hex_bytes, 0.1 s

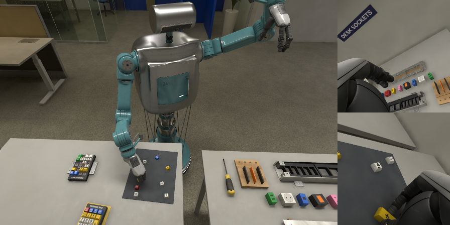R -130 799 413, 0 100 0, 54 0 -84, 2, tips 16 35 124, 16 60 125, 7 43 72. L 423 289 735, 0 100 0, -35 0 94, 96, tips 15 12 123, 21 -106 124, 4 -106 125. Base. Camera 819, 0 68 73, 100 0 0

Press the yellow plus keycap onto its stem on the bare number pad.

7F57FE7AB80080081CFFF80280F8068057EF8058008017F4800800800800800800000800800800800800800800800800800800800
